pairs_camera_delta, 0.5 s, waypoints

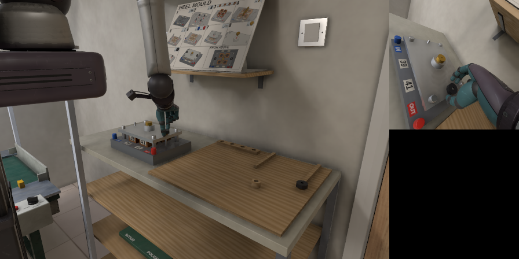R -114 0 946, 1 89 45, 1 -45 89, 39, tips 15 19 124, 24 74 125, 6 74 125, -10 40 66, -21 39 60. Base. Camera 380, -1 -96 -29

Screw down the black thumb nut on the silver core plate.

position x=+3 y=+1 z=-2 rotation rx=-0.1 ry=-30.3 rz=-9.2 grip=+1 thumb thumb_x=+0 thumb_y=+0 thumb_z=+0 index index_x=+0 index_y=+1 index_z=+0 middle middle_x=+0 middle_y=+0 middle_z=+0 ring ring_x=+0 ring_y=+0 ring_z=+0 little little_x=+0 little_y=+0 little_z=+0 | base forward=+0 left=+0 turn_left=+0.0
